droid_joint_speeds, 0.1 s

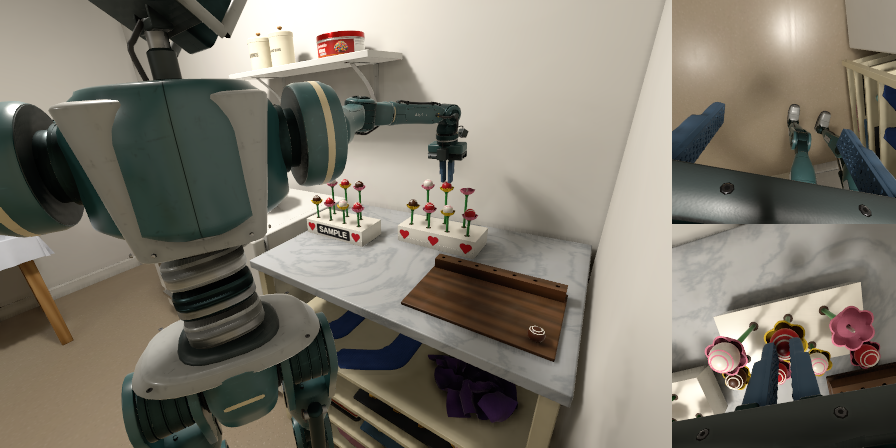R joints 94 36 97 58 -94 -78 -31, 301 -749 223, 5 -11 -99, -89 -46 0, 13. L joints 83 59 -75 97 -92 100 -142, 473 318 269, 0 0 -100, 0 -100 0, 110. Torso joints 489. Base. Camera -513 -33 508, 87 -32 -38, -38 -92 -8

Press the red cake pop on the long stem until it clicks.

[0.05, -0.03, -0.05, 0.05, -0.01, -0.03, -0.02, 0.88, 0.00, 0.01, 0.00, 0.00, 0.00, -0.01, -0.01, 0.00, 0.000, 0.000, 0.000, 0.00]
